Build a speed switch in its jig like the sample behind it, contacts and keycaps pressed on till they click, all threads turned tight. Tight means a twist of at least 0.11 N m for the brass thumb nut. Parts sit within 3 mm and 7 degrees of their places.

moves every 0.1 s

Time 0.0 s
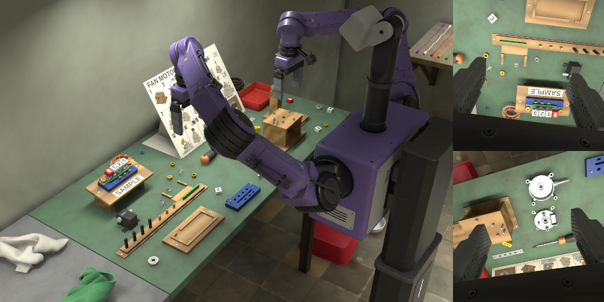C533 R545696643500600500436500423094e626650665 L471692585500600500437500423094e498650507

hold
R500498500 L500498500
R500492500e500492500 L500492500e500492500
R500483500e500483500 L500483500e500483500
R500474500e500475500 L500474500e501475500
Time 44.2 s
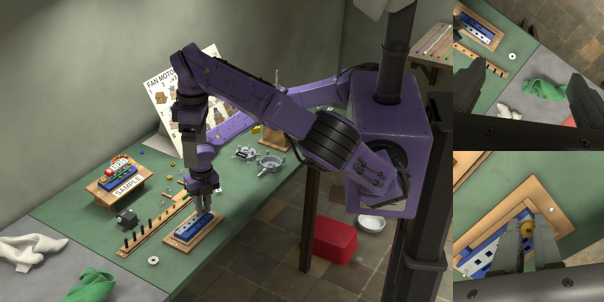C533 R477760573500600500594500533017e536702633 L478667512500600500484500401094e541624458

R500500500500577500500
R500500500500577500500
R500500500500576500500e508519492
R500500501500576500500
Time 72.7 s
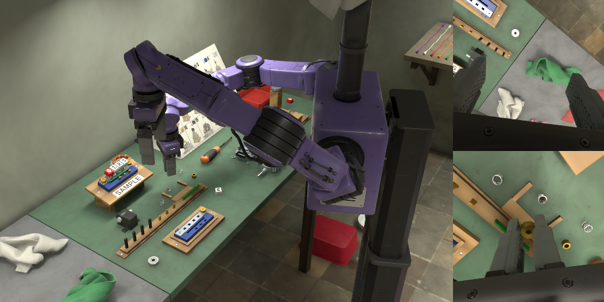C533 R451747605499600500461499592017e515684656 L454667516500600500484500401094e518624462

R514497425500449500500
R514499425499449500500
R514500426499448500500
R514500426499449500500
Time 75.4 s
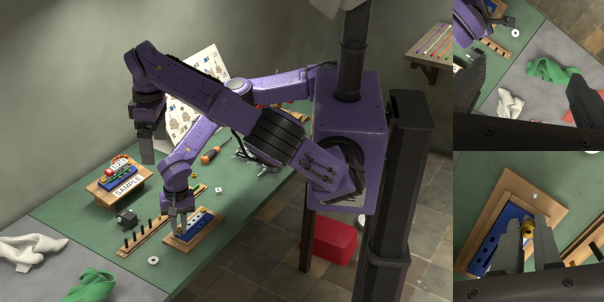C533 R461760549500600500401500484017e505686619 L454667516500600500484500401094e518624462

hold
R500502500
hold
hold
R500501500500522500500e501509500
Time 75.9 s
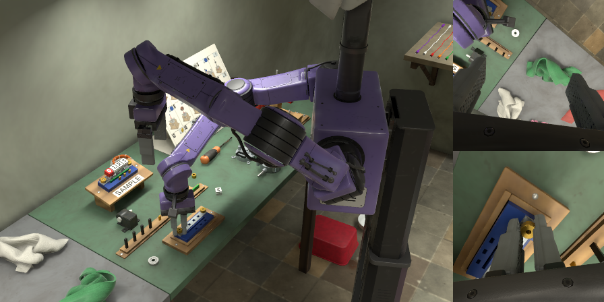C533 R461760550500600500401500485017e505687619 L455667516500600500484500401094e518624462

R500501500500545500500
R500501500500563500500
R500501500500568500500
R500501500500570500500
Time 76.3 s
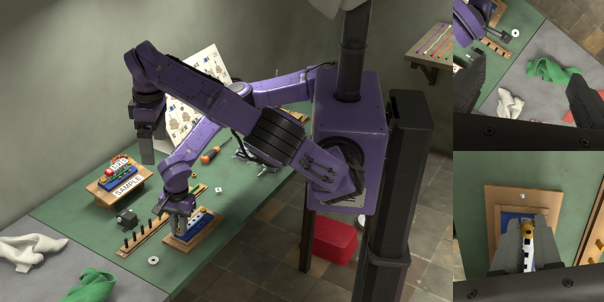C533 R461760549500600500406500533017e506690619 L454667516500600500484500401094e518624462

R500501500500570500500
R500501500500570500500
R500501500500569500500
R500501500500569500500
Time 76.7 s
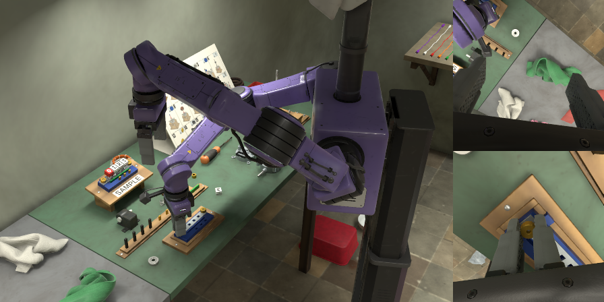C533 R461760550500600500468500595017e507694619 L454667516500600500484500401094e518624462

R501501500500570500500e505516499
R501501499500570500500
R501501499500570500500
R500501499500569500500
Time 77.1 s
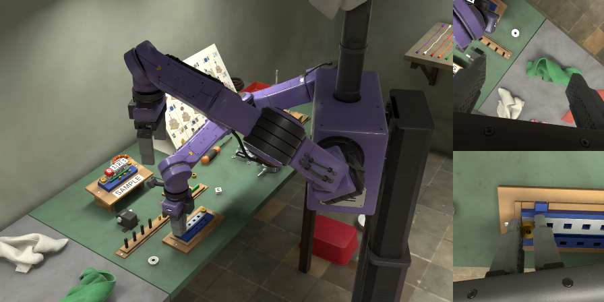C533 R461760550500600500538500592017e508699619 L454667516500600500484500401094e518624462

R500501499500569500500
R500501499500569500500
R500501499499570500500
R500501499499570500500
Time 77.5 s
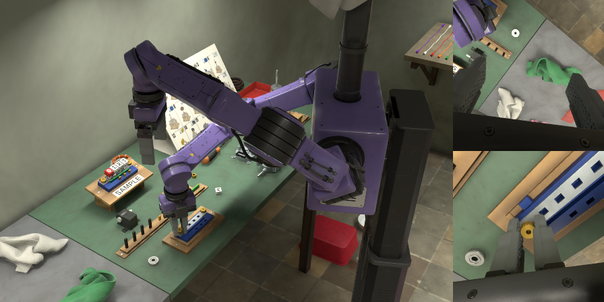C533 R461760550500600500596500527017e510703618 L455667516500600500484500401094e518624462

R500501499499569500500e508518494
R500501499500569500500
R500501499500566500500
R500501499500547500500
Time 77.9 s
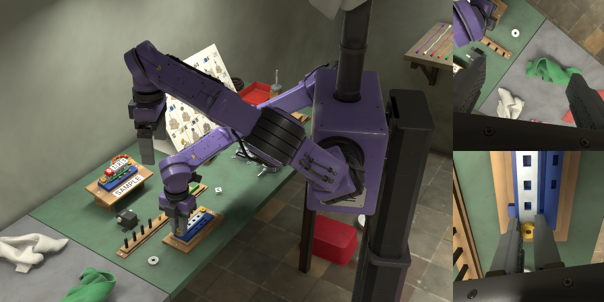C533 R461760550500600500586500449017e512708616 L455667516500600500484500401094e518624462

R500501499499525500500
hold
hold
hold
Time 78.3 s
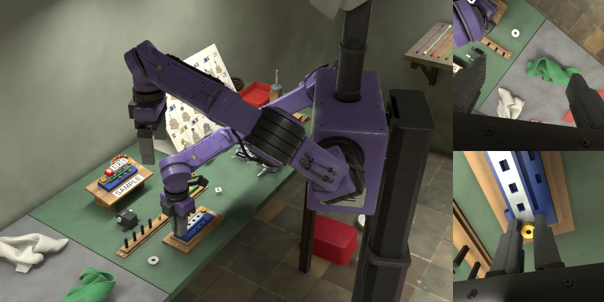C533 R461760550500600500573500432017e513710615 L455667516500600500484500401094e518624462

R499501499500477500510
R499501499500453500508
R499500500500434500500
R500499501500429500500
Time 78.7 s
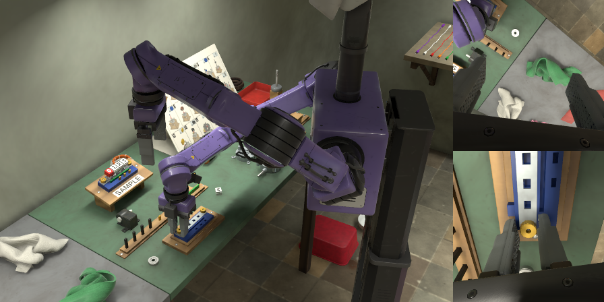C533 R461761549500600500594500467025e512707616 L454667516500600500484500401094e518624462

R501499501500428500500
R500499500500428500500
R500500500500428500500
R500500500500428500500e495488503
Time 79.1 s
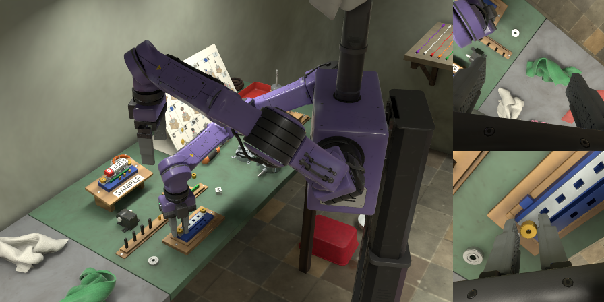C533 R461760549500600500587500549025e509702618 L455667516500600500484500401094e518624462

R500500500500428500500
R500499500500428500500
R500499500500428500500
R500500500500428500500
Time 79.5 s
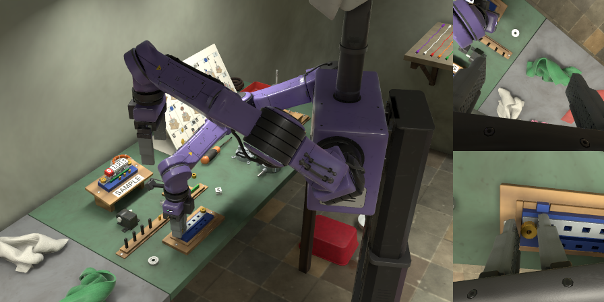C533 R461760549500600500521500598025e508697619 L454667516500600500484500401094e518624462

R500500500500428500500
R500500500500429500500
R500499500500429500500
R500500500500428500500
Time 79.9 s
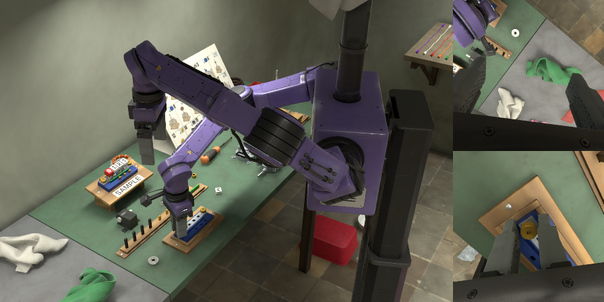C533 R461760549500600500442500581025e506692619 L454667516500600500484500401094e518624462

R501500501500428500500e498492501
R500500501500428500500
R500500500500428500500
R500499500500428500500
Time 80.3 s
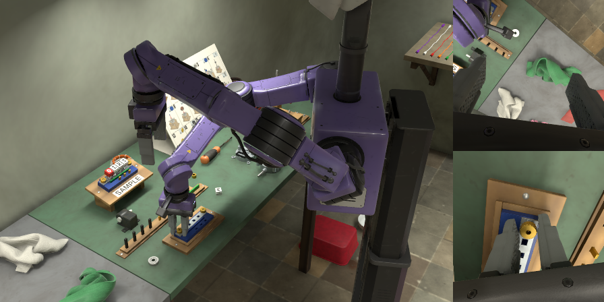C533 R461761550499600500402499520025e505689619 L454667516500600500484500401094e518624462

R500500500500428500500
R500500500500428499500
R500500500500428499500
R500499500500428500500
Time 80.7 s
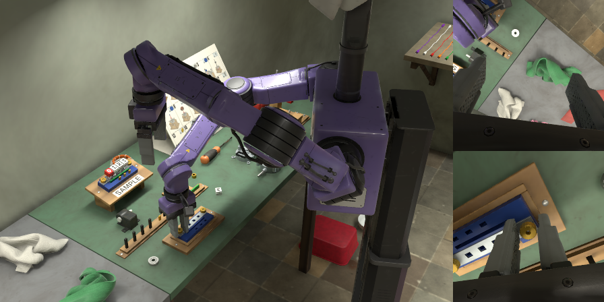C533 R461761549500600500427500432025e505685618 L454667516500600500484500401094e518624462

R500499500500428500500
R501499500500432500500
R501500500500452500500
R500500500500478500476
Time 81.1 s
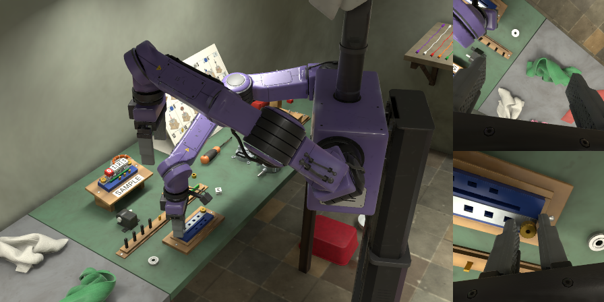C533 R461760549500600500495500400025e504682618 L454667516500600500484500401094e518624462

R500500500500516500500e501505502
R500500500500547500500
R500500500500568500500
R500500500500575500500
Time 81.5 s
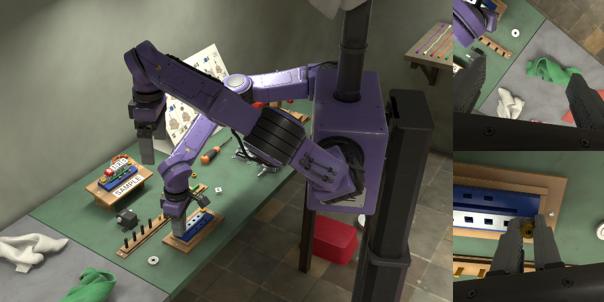C533 R461760550500600500470500405017e505684618 L454667516500600500484500401094e518624462

R500500500500576500500
R500500500500576500500
R500500500500577500500
R500500500500577500500e502513501
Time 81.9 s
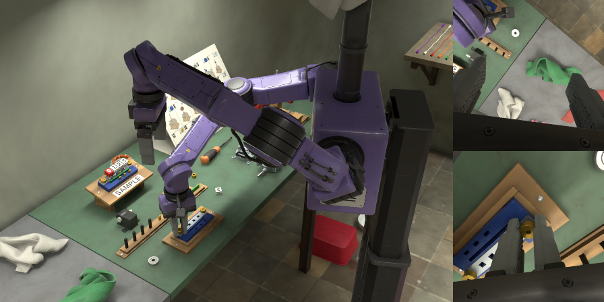C533 R461760550500600500404500474017e505686619 L454667516500600500484500401094e518624462

R500500500500577500500
R500500500500576500500
R500500500500576500500
R500500500500576500500
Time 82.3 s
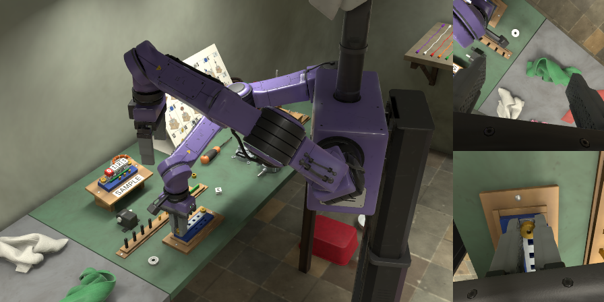C533 R461760550500600500419500559017e506691619 L454667516500600500484500401094e518624462

R500500500500577500500e504516500
R500500499500577501500
R500500499500577501500
R500500499500576501500
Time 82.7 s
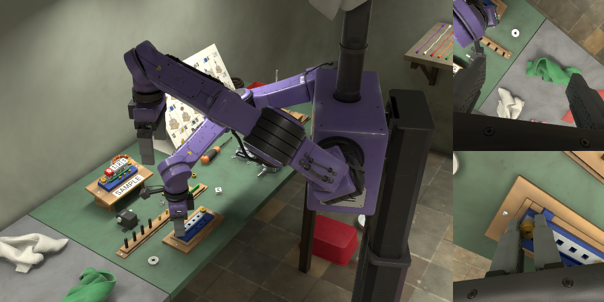C533 R461761550500600500496500600017e507696619 L454667516500600500484500401094e518624462

R500500499499576500500
R500500499499576500500
R500500499499576500500
R500499500500576500500e507518496
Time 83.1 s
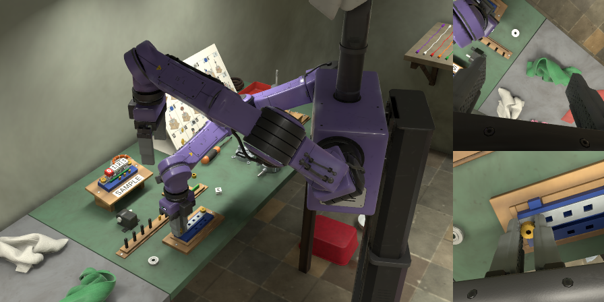C533 R461761550500600500576500565017e509700619 L454667516500600500484500401094e518624462

R500499499500576500500
R500500499500577500500
R500500499500577500500
R500500499500576500500
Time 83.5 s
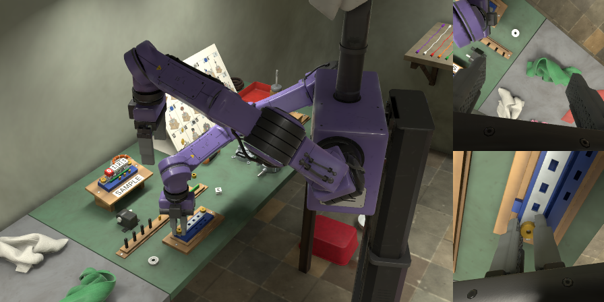C533 R461760550500600500600500493017e511706617 L454667516500600500484500401094e518624462

R500500499499576500500
R500500499499572500500
R500500499499552500500
hold
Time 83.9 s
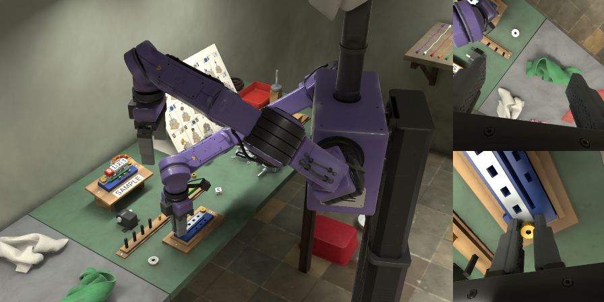C533 R461761550500600500559500419017e514711615 L454667516500600500484500401094e518624462

R500499499500509500500
hold
hold
R500499499500475500510
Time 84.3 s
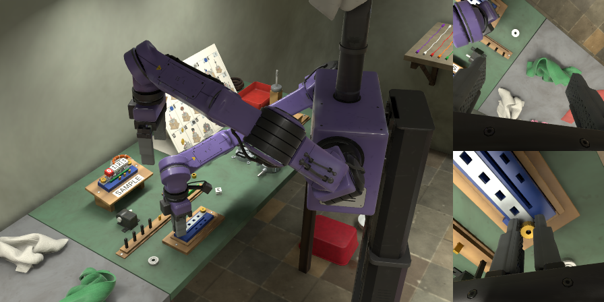C533 R461761550500600500546500411017e514711614 L454667516500600500484500401094e518624462

R500499499500450501507
R500500500500430501500
R500501501500425500500
R500500501500424500500
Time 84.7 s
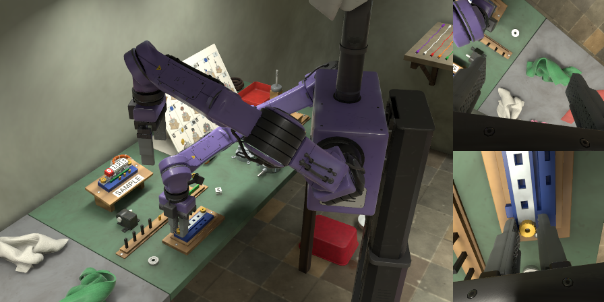C533 R461760549499600500586501449024e512707616 L454667516500600500484500401094e518624462

R500499501500424500500
R500499500500424500500e494486504
R500500500500424500500
R500500500500424500500
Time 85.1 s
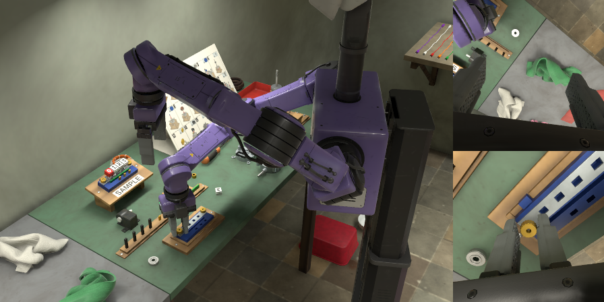C533 R461760549500600500594500535024e509702618 L454667516500600500484500401094e518624462

R500500501500425500500
R500500501500425500500
R500500500500424500500
R500499500500424500500
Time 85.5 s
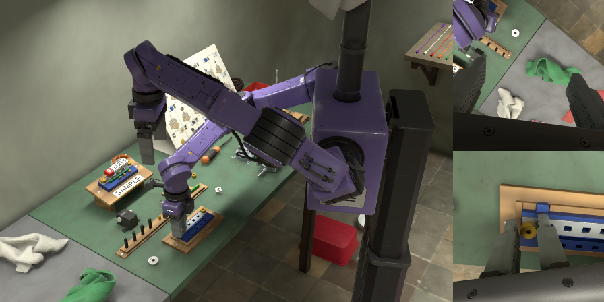C533 R461761550500600500521500598024e507697619 L454667516500600500484500401094e518624462

R500499500500424500500
R500500500500424500500e497489500
R501500500500424500500
R500500500500424500500
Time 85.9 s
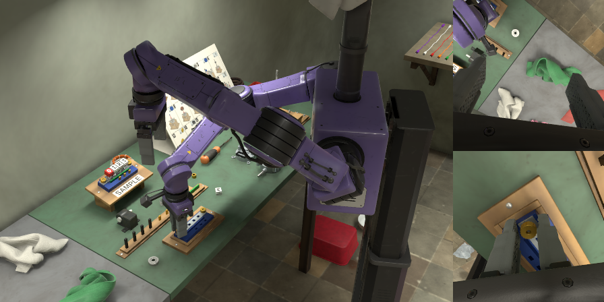C533 R461761549500600500437500578024e506692619 L454667516500600500484500401094e518624462

R500499500500424500500
R500499500500424500500
R500500500500424500500
R501500500500424500500
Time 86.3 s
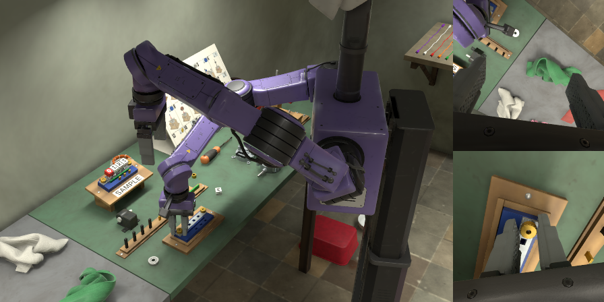C533 R461760549500600500400500500024e505688619 L454667516500600500484500401094e518624462

R500500500500425500500
R500500500500424500500e499492499
R500499500500424500500
R500500500500424499500
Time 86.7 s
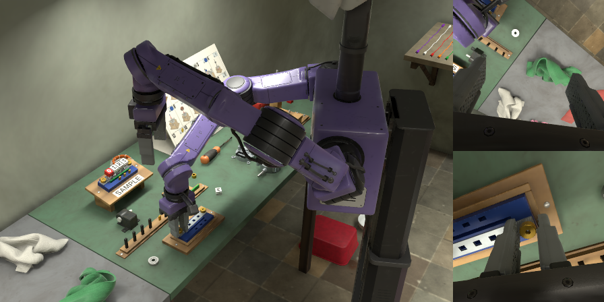C533 R461761549499600500437499422024e505684618 L454667516500600500484500401094e518624462

R500500500500428500500
R500500500500449500500
R501500500500477500476
R500499500500516500500
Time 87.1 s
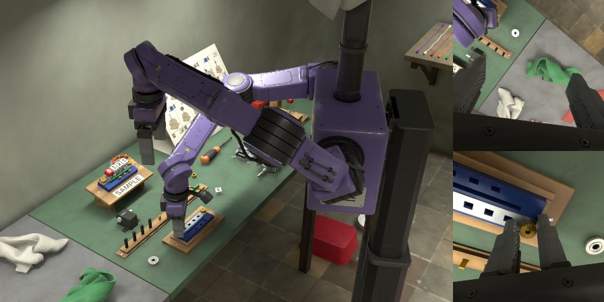C533 R461761549500600500497500400022e504682618 L454667516500600500484500401094e518624462

R500499500500547500500
R500500500500568500500
R500500500500575500500e501512502
R500500500500576500500
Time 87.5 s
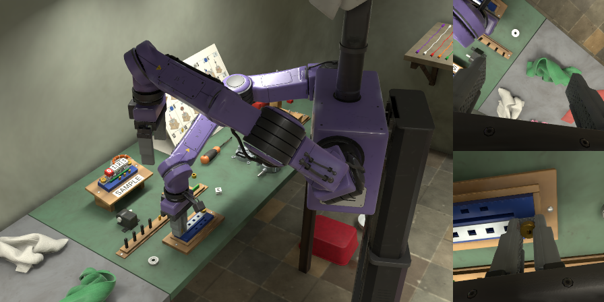C533 R461761549500600500438500422016e505684618 L454667516500600500484500401094e518624462

R500499500500576500500
R500499500500577500500
R500499500499577500500
R500500500500577500500
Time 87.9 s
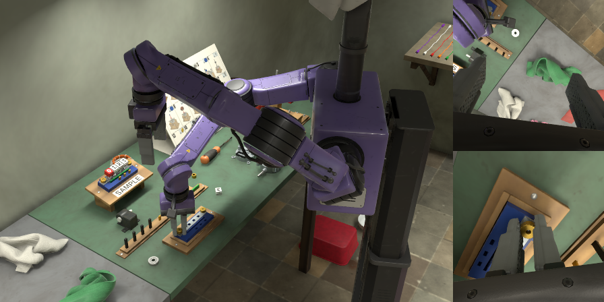C533 R461760550500600500400500500016e505688619 L454667516500600500484500401094e518624462

R500500500500576500500e503514501
R500500499500576500500
R500500499500576500500
R500500500500577500500
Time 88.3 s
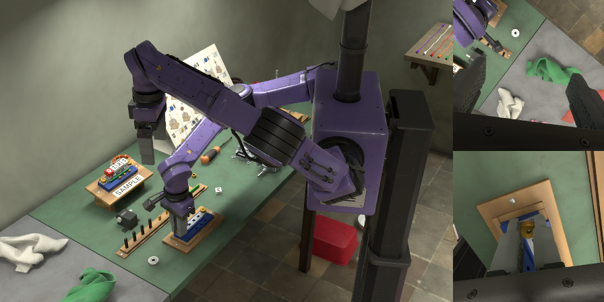C533 R461761550500600500437500578016e506692619 L454667516500600500484500401094e518624462

R500500500500577500500
R500500499500577500500
R500499499500576500500e505516499
R500499499500576501500
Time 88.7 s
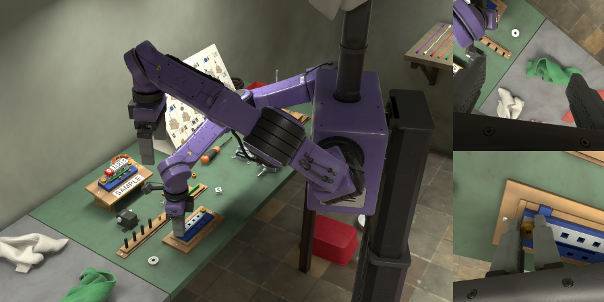C533 R461761550500600500511500599016e507696619 L454667516500600500484500401094e518624462

R500499499500576501500
R500500500500576500500
R500500500500576500500
R500500500499576500500
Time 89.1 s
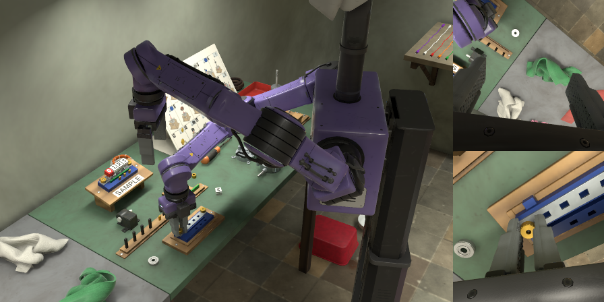C533 R461761550500600500590500544016e509702618 L454667516500600500484500401094e518624462

R500500499500577500500
R500499499500577500500e509518493
R500499499500577500500
R500500499500576500500
